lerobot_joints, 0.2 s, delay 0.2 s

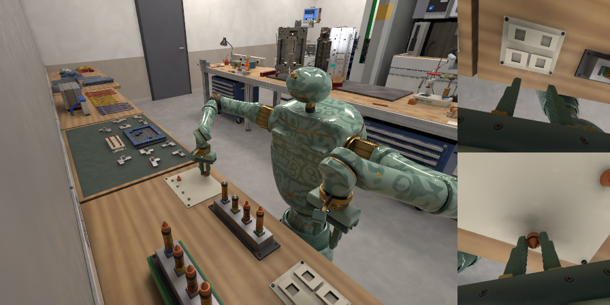R joints 121 75 -122 125 114 -92 43, 398 -342 33, 0 0 -100, 56 -83 0, 21. L joints 126 69 -94 114 153 -130 94, 424 339 209, 0 -1 -100, 1 -100 1, 40. Torso joints 264. Base. Camera 865 565 700, -49 -73 -48, -82 57 -2
{"right_j1.pos": 120.7, "right_j2.pos": 74.7, "right_j3.pos": -121.6, "right_j4.pos": 125.2, "right_j5.pos": 114.1, "right_j6.pos": -91.6, "right_j7.pos": 42.5, "right_grip.pos": 19, "left_j1.pos": 125.5, "left_j2.pos": 69.4, "left_j3.pos": -94.1, "left_j4.pos": 114.4, "left_j5.pos": 153.4, "left_j6.pos": -129.8, "left_j7.pos": 94.0, "left_grip.pos": 37, "t1.pos": 263.6, "forward.pos": 0.0, "left.pos": 0.0, "turn_left.pos": 0.0}

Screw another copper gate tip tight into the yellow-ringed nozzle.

{"right_j1.pos": 122.4, "right_j2.pos": 64.8, "right_j3.pos": -117.1, "right_j4.pos": 126.9, "right_j5.pos": 120.8, "right_j6.pos": -94.1, "right_j7.pos": 36.8, "right_grip.pos": 0, "left_j1.pos": 125.5, "left_j2.pos": 69.5, "left_j3.pos": -94.1, "left_j4.pos": 114.4, "left_j5.pos": 153.3, "left_j6.pos": -129.8, "left_j7.pos": 93.9, "left_grip.pos": 37, "t1.pos": 263.7, "forward.pos": 0.0, "left.pos": 0.0, "turn_left.pos": 0.0}
